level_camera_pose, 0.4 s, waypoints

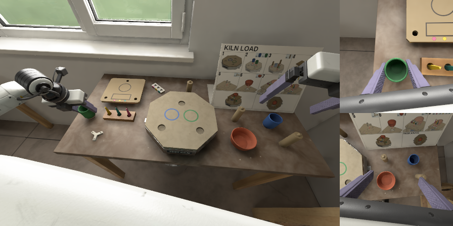R 356 286 251, 9 95 29, 95 0 -30, 128. L -397 481 379, -3 94 34, 100 0 10, 54. Base. Camera 523, 0 80 60, 100 0 0
R589571313509595529595500470128 L401620345497594534600500510054 B500500500

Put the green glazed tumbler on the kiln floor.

L409606341499594535600500504044
